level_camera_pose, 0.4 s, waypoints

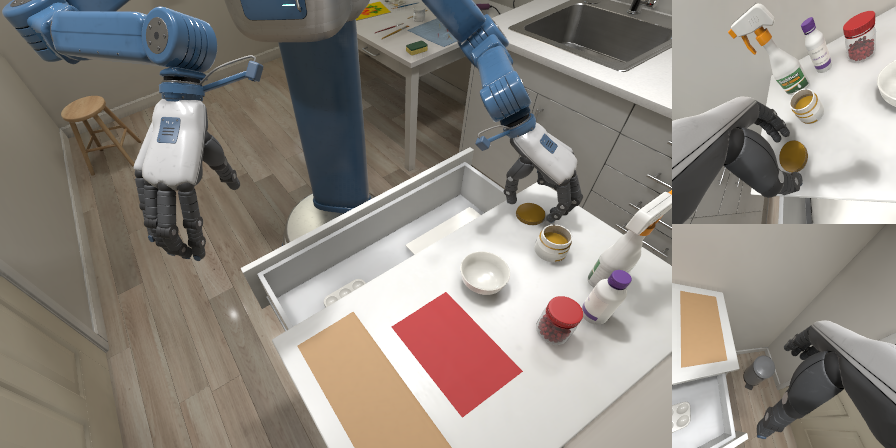R -273 475 470, 0 100 0, -24 0 -97, 136, tips 21 -15 175, 30 148 177, 6 149 178, -18 150 173, -40 147 146. L 390 727 658, 0 100 0, -80 0 60, 75, tips 21 -19 177, 34 -115 178, 9 -115 178, -14 -57 94, -30 -55 85. Camera 945, -9 74 66, 99 12 0
R432619367500600500476500403136t500500500i500500500m500500500r500500500l500500500 L598682415500600500420500560075t500500500i500500500m500500500r500500500l500500500

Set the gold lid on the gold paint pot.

L599684414500600500420500560076t500501500i499499500m499500500l501500500
